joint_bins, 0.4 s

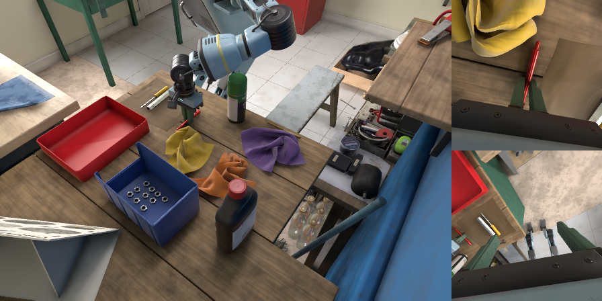R joints 129 2 -77 74 -81 106 -106, 497 40 293, 0 0 -100, 0 -100 0, 110. L joints 117 80 -111 112 82 -71 51, 408 440 12, 0 0 -100, 30 -95 0, 10. Torso joints 404. Base. Camera 775 1162 750, -39 -53 -75, -80 60 -1

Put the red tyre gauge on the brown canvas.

128 128 128 128 128 128 128 255 137 130 139 137 135 110 133 0 128 128 128 128
